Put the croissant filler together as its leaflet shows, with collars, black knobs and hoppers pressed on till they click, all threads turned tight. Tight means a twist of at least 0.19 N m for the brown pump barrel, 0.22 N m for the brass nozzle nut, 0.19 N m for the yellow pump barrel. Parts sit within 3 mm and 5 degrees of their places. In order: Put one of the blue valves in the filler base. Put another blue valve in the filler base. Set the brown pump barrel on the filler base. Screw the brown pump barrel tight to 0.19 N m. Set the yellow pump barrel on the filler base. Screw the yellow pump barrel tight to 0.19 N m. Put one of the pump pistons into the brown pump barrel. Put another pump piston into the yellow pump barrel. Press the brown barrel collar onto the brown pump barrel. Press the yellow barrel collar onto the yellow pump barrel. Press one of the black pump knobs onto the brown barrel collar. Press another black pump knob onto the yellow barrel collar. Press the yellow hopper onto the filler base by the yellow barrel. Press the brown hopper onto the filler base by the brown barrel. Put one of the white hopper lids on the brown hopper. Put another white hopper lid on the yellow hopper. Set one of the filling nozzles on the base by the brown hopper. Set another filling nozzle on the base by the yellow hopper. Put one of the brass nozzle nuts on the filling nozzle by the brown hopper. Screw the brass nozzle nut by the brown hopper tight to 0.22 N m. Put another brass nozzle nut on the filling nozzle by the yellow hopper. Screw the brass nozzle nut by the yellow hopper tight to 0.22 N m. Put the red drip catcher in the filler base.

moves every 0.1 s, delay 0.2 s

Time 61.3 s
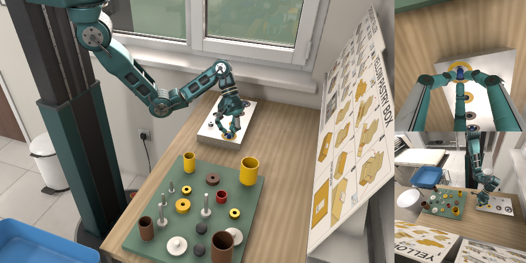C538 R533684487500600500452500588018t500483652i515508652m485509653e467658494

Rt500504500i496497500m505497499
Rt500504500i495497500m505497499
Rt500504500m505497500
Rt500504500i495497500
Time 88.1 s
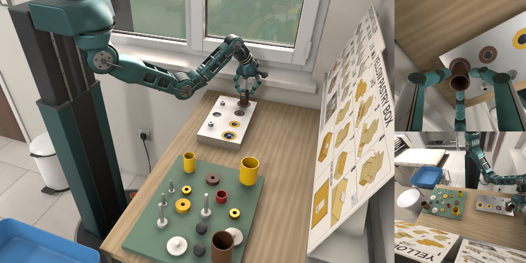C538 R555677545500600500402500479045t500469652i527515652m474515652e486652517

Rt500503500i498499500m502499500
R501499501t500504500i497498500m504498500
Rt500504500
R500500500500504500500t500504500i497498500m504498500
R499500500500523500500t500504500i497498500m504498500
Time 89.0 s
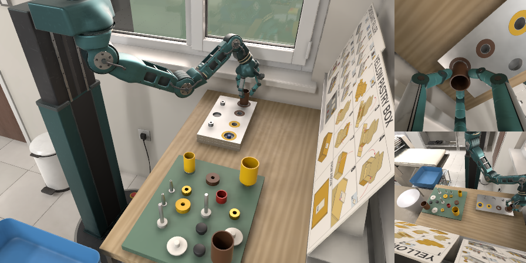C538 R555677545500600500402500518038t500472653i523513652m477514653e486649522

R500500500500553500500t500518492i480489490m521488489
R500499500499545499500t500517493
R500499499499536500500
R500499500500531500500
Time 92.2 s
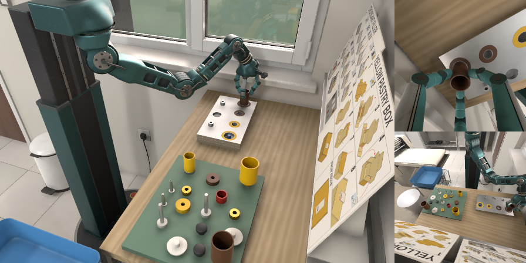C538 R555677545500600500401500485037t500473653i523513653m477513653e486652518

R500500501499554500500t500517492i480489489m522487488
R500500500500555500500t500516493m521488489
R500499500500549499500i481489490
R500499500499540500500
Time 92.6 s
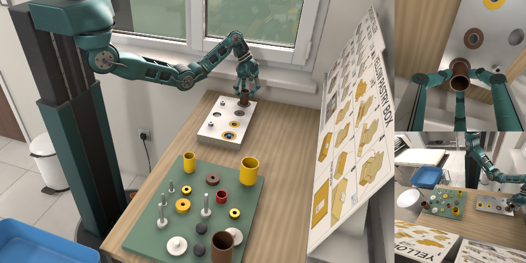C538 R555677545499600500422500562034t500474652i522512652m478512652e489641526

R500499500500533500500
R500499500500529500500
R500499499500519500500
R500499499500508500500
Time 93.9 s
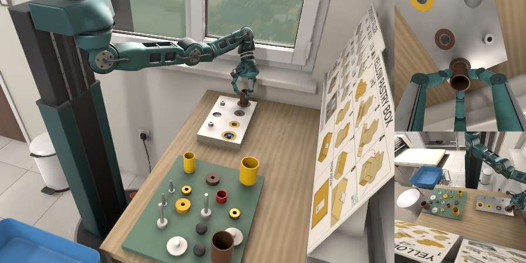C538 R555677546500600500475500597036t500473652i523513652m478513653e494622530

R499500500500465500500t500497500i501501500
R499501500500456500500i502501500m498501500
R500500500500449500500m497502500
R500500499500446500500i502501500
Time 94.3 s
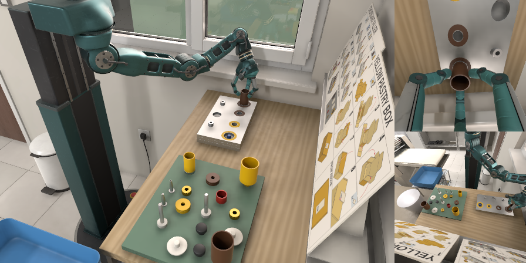C538 R555677546500600500428500570041t500470652i525514652m476514652e489641527

R500500499500446500500t500499500
R500500499500446500500
R500500499500456500500
R500500499501476500500
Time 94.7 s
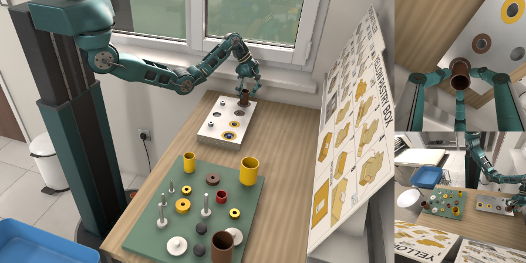C538 R555677545500600500400500500045t500469652i526515652m473516652e486651520

R500500500501492500500
R500500500500499500500i501500500
hold
hold
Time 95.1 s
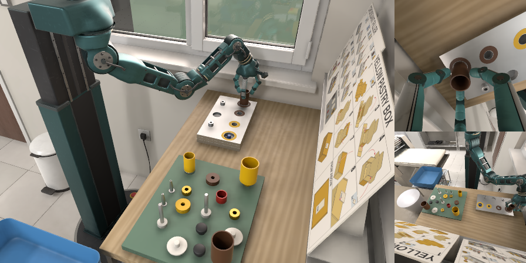C538 R555677545500600500402500478045t500469652i527515652m473516652e486652517

Rt500505500i496498500m503498500
R500500499500501500500
hold
R499500500500505500500i496498500m503498500
R499500500500522500500t500499500i496498500m503498500
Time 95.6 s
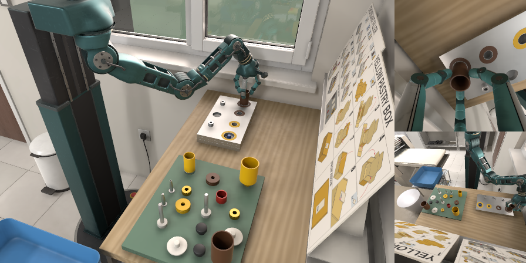C538 R555677545500600500402500479039t500473652i524514652m475514652e486652518

R499500500500541500500i499499500m503498500
R500500501500552500500t500504499i497498499m503498499
R501499501500555500500t500511496i490494495m510494495
R501499501500554500500t500517493i483490491m517490491
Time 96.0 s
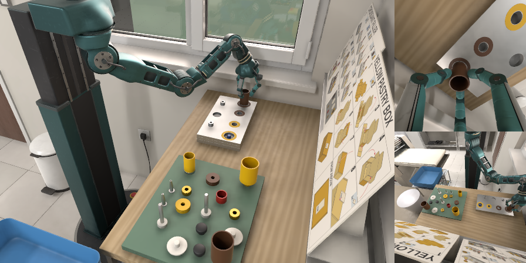C538 R555677545500600500402500518038t500471653i522513653m477514653e486651520

R500499500499552500500t500518493i480488490m519488490
R500499500499544499500t500516493i481489490
R501499500500536499500
R501498500500531500500
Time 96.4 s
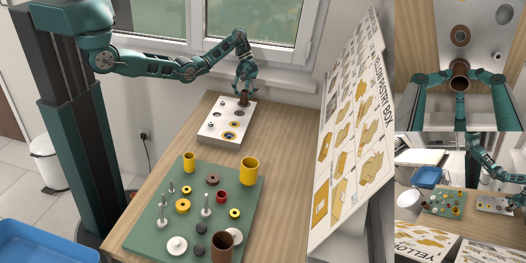C538 R555677545500600500447500585034t500474652i521512652m478513651e490636528

R501498500500525500500
R500499499500513500500
hold
hold
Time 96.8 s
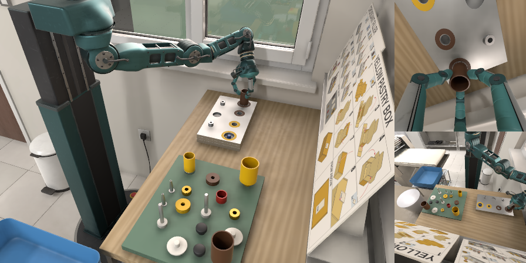C538 R555677546500600500477500597034t500474652i521512652m478513651e494623530

Rt500513495i485491493m515491493
R500498499500498500500t500505499i494497498m506496498
R501498500500488500500t500499500i501500500m499500500
R500499500500477500500t500499500
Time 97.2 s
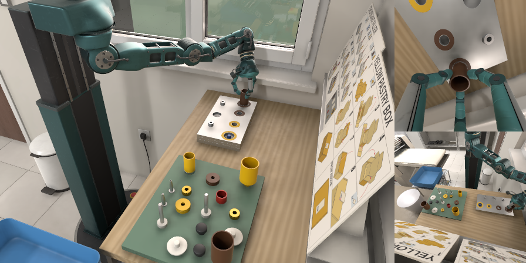C538 R555677545500600500477500597034t500474652i521512652m478513652e494622529

R500499499500471500500t500498499i501501499m498501499
R499500499500465500500t500498499i501501499
R500501500501456500500m498501500
R500501500501449500500t500499500
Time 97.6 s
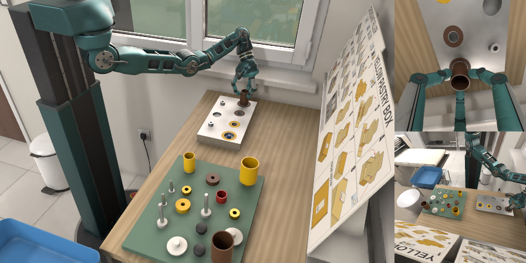C538 R555676545500600500448500585039t500472652i524514652m476514652e491633528

R500500499500446500500i502501500
R499500499500445500500
R499500499500446500500t500499500
R500500499500456499500t500499501i502501501m499501501
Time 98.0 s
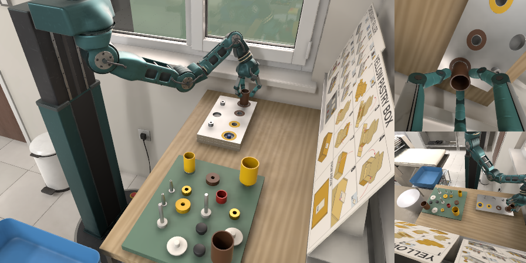C538 R555677545499600500402499519042t500470652i525515652m475515652e486649521

R501500500500476499500
hold
Rt500499500
Rm499500500
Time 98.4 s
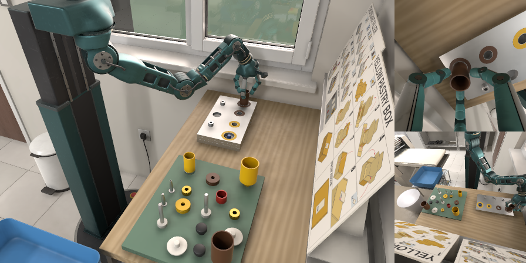C538 R555677545500600500402500478045t500469653i527515652m474515652e486652518

Rt500505500i496497500m504497500
Rt500505500
R499500499t500505500
R499500499500501501500t500505500i495497500m505497500
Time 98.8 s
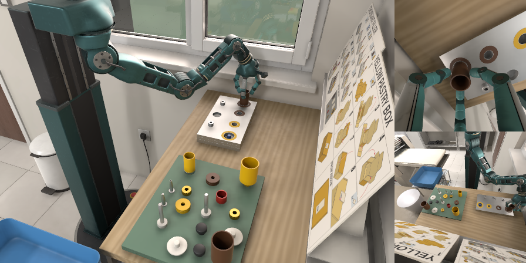C538 R555677545500600500402500479042t500471653i525515653m475515653e486652518

R500500500500511501500t500503499i496498499m504498499
R500500500500531500500t500510496i489494495m512493495
R499500500500547500500t500515493i482489490m519489490
R499500500500553500500t500517492i480488489m521488488
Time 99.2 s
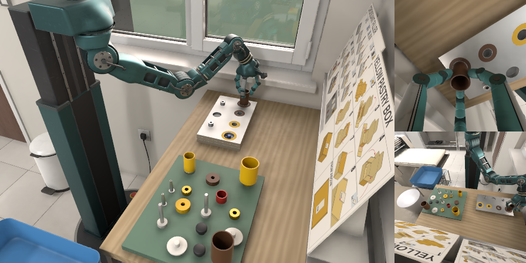C538 R555677545499600500401499490036t500474653i523513653m477513653e486652518

R499500500499554500500t500516493i481489490m520488489
R499499500499554500500
R499499500499550500500
R500499500500541500500
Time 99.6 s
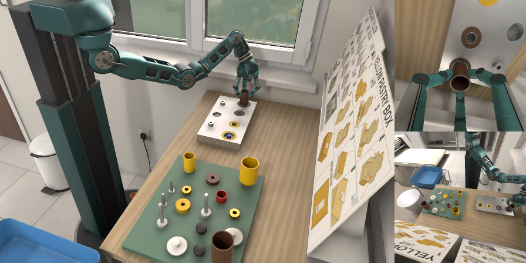C538 R555677545499600500427499568034t500475652i522512652m478513652e488642526

R500499500500533500500
R500499500500530500500
R500499500500521500500
hold
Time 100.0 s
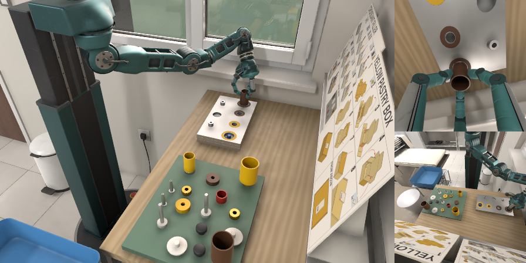C538 R555677545500600500471500596034t500475652i522513652m478513652e493625529

hold
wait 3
R500498500
hold
hold
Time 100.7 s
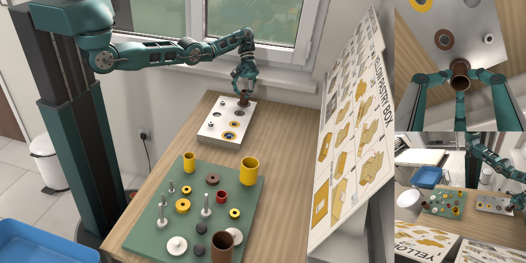C538 R555677545499600500478500598034t500475652i522513652m478513652e494621529

Rt500509497i488493495m512493495
R500498500500498500500t500502499i498499499m502499499
R500498501500488500500t500499500i501500500m499500500
R500499500500477500500t500499500i501501500m499501500
R499499500500472499500t500499500i501501500m498501500
R499500500500467500500t500498500i501501500m498501500
R499501500500458500500t500497500i502501500m497502500
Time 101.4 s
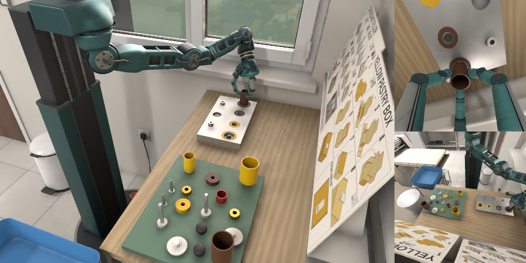C538 R555676545500600500458500591038t500473652i524514653m477514653e491633528

R500501499500450500500t500497499
R500501499500446500500t500499500
R500499499500446500500i501501500
R499500499500446500500
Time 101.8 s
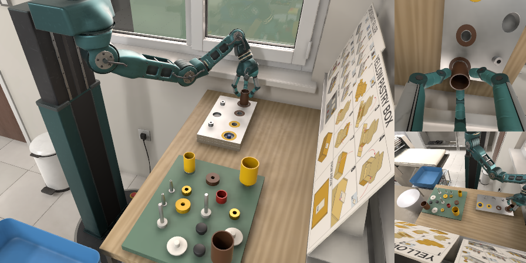C538 R555677546499600500413499549044t500469652i526515653m474515653e487647524

R500500499500454499500t500499500
R501500499501474499500t500499500
R500499500501491500500
hold
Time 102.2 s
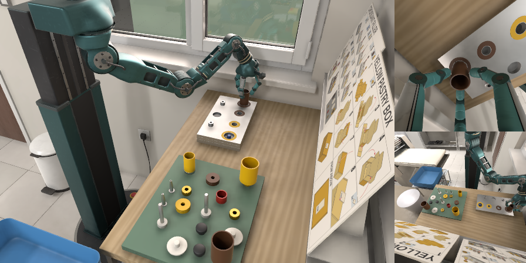C538 R555677545500600500402500481045t500469652i527515653m473515653e486652518

hold
hold
R500500499
R500501499
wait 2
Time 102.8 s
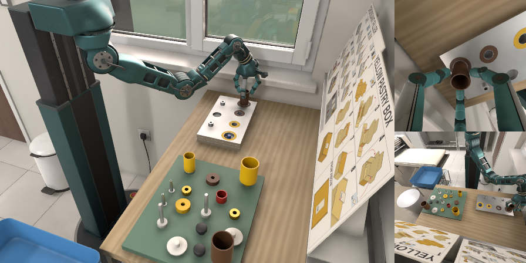C538 R555677545500600500402500478045t500469652i527515653m473515653e486652517

hold
Rt500505500i496497500m504498500
R500500500499501500500i495497500m505497500
Rt500505500
R500500500500504500500t500505500i495497500m505497500
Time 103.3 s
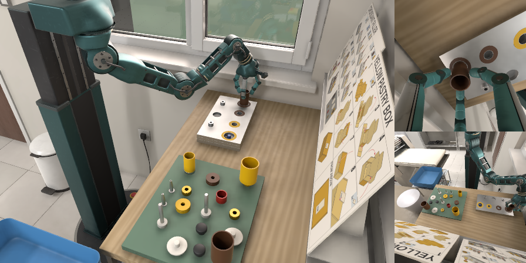C538 R555677545500600500402500479039t500472653i524514653m476514653e486652518

R500500500500522500500t500504499i495497498m505497498
R499501500500542501500t500510496i487492494m512493494
R499501500500552500500t500515493i480489489m520489489
R500500500500554500500t500517492i479488489m520488489
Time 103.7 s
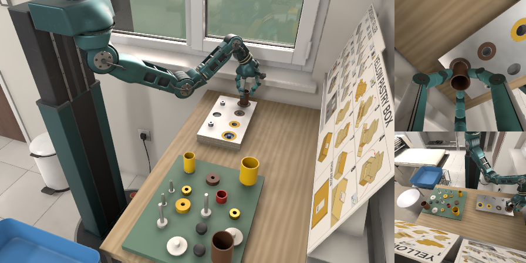C538 R555677545500600500400500500036t500474653i523513653m477513653e486652519

R500500500499554500500
R500499500499553500500t500516493
R500499500499545499500
R500499500500535500500
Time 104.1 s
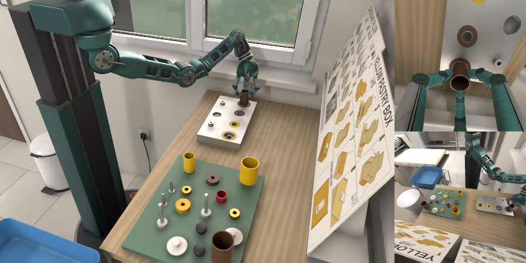C538 R555677545499600500428499569034t500474652i522512652m478513652e488643525

R500499500500530500500
R500499499500525500500
R500499499500514500500
hold
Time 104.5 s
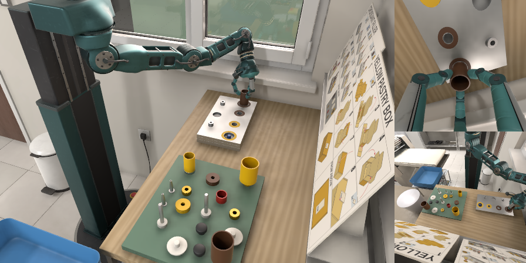C538 R555677545500600500475500597034t500474652i522512652m478512652e494623530

hold
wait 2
Rt500510496i488493494m512493495
R500499499500498500500t500502499i498499499m502499499
R500499500500488500500t500499500i501500500m499500500
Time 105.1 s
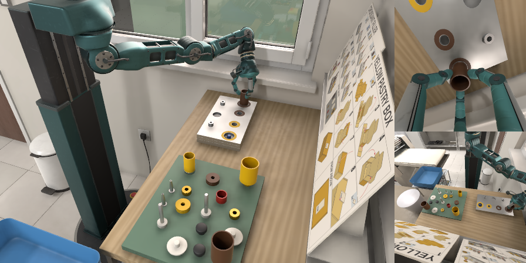C538 R555677545499600500478500598034t500474652i522512652m478512652e494620530

R499499500500477500500t500498500i501500500m499501500
R499500499500471499500t500498500i501501500m499501500
R499500500500465500500t500498500i502501500m498501500
R500500500500456500500t500497500i502501500m498501500
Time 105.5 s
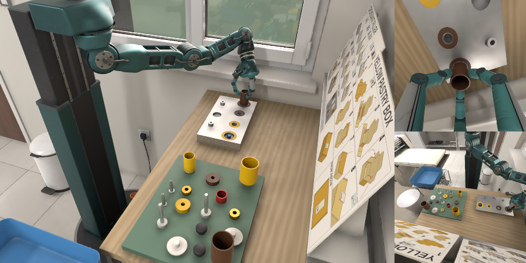C538 R555677545499600500463500593038t500473652i524514653m477514652e492629529

R500500500500449500500t500498500
R500501499500446500500i502501500m498501500
R500500499500445500500t500499500
R500500499501446500500
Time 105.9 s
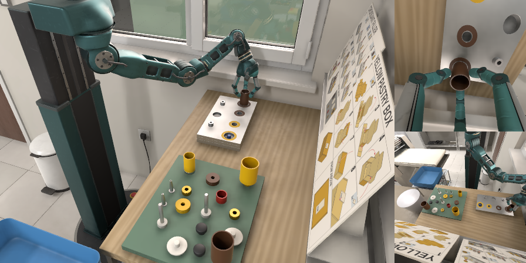C538 R555677545500600500412500547043t500470652i525515653m474515652e487647523

R500499499501456500500
R500499499500476500500
R500500500
hold
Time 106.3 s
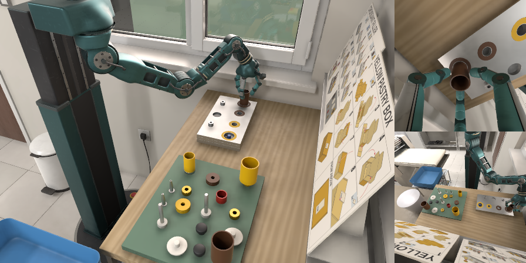C538 R555677545500600500401500485045t500469652i527515653m473515652e486652518

hold
Rt500505500i495497500m504498500
hold
R500500500500501500500i495497500m504498500
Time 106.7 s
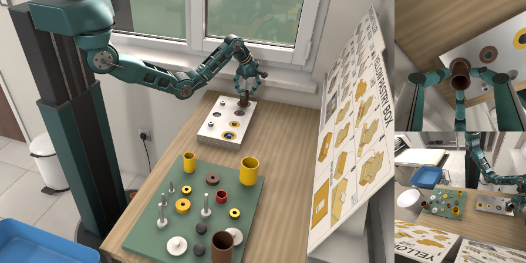C538 R555677545500600500402500478045t500469652i527515653m473515652e486652518

R500500500500505500500i495497500m504497500
R499500500500522500500t500503499i496498498m503498499
R499500500500541500500t500509497i488493495m511494495
R500500501500552500500t500515494i483490491m518490491
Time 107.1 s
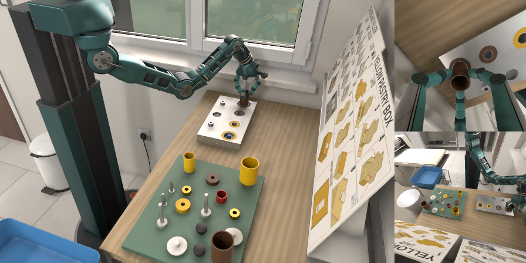C538 R555677545500600500401499484037t500473653i522513653m477514653e486652519

R500500501500554500500t500517493i481489490m519489490
R500499501500555500500m520488490
R501499501499553500500i481489490
R501499500499545500500
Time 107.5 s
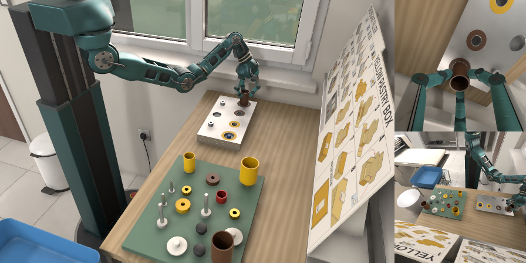C538 R555677545499600501416499554034t500474652i521512652m478513652e488643525

R501499500499536499500m519488490
R501499500500531499500
R501499500500524500500
R501499499501513500500
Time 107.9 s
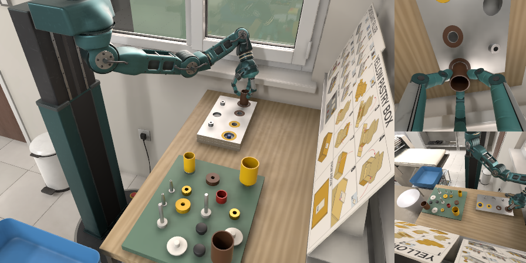C538 R555677545500600500457500591034t500474652i521512652m478513652e492632529

hold
hold
Rt500513495i485491493m515490493
R501499499500497500500t500505499i494496498m506496498
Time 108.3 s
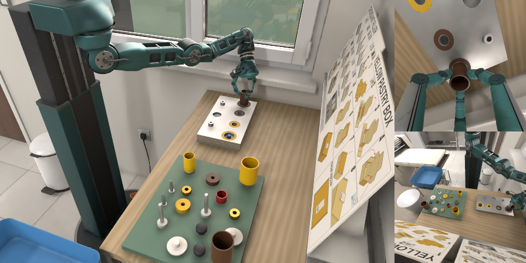C538 R555677545500600500479500598034t500474652i521512652m478513652e494622529

R501499500500487500500t500499500i501500500m499500500
R501499500500477500500t500499500
R500500499500471500500t500498499i501501499m498501499
R500500499500465500500t500498499i501501499
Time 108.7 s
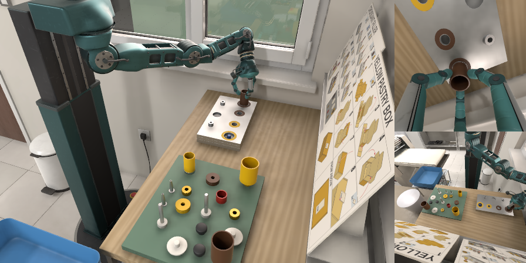C538 R555677545500600500472500596036t500473653i522513653m477513652e493625529

R500501500500456500500t500497500i502501499m497502500
R499501500500448500500t500499500
R499500499500446500500
R500500499500445500500t500499500i502501500
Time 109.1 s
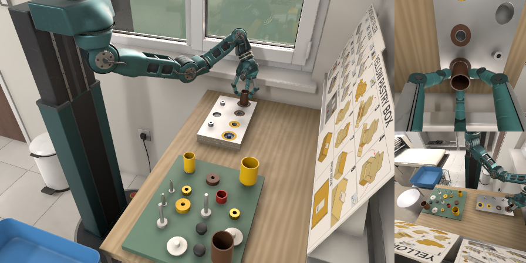C538 R555677546500600500423500563042t500470652i525514652m475515652e487644525

R500500499500446500500
R500500499500456500500
R500500499501476500500
R500500500
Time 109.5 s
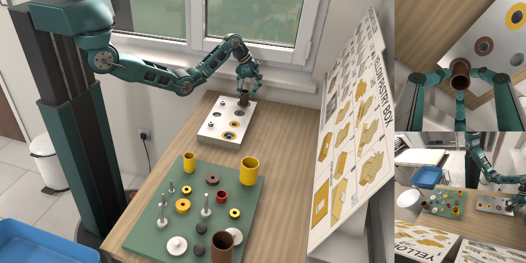C538 R555677545500600499400500491044t500469652i526515652m474515652e486652518

hold
hold
Rt500504500i497498500m503498500
hold
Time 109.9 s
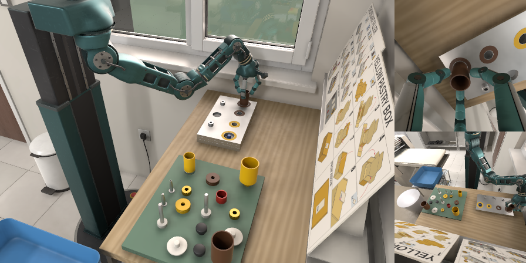C538 R555677545500600500402500479045t500469652i527515652m474515652e486652517

R500500500500501500500m503498500
R500500500500505500500t500504500i497498500m503498500
R500500500500522500500i497498500m504498500
R499500500499541500500t500499500m499500500
R499500500499552500500t500505498i494496497m507496497
